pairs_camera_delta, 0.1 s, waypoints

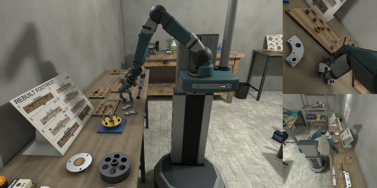R -109 42 1181, 17 87 46, -98 9 19, 22, tips 15 14 126, 21 51 124, 7 51 122. Base. Camera 508, -4 -92 -39

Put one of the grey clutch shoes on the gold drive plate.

position x=-12 y=-9 z=-78 rotation rx=-0.2 ry=-7.5 rz=-3.1 grip=-15 thumb thumb_x=+2 thumb_y=+17 thumb_z=-2 index index_x=-1 index_y=-4 index_z=-2 middle middle_x=-2 middle_y=-9 middle_z=-5 | base forward=+1 left=+0 turn_left=+0.0
